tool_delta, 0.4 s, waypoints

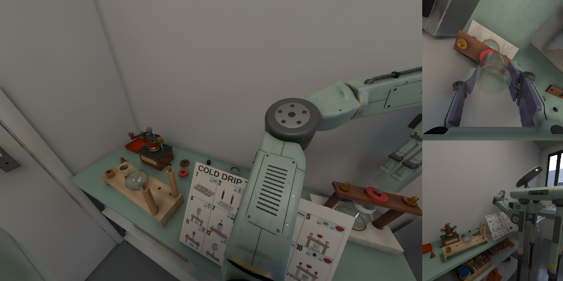R 502 270 258, -1 100 0, -98 -1 -20, 52. Base. Camera 1347, 0 57 82, 100 0 0

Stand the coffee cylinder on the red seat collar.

R499489502501500500488 B500500500
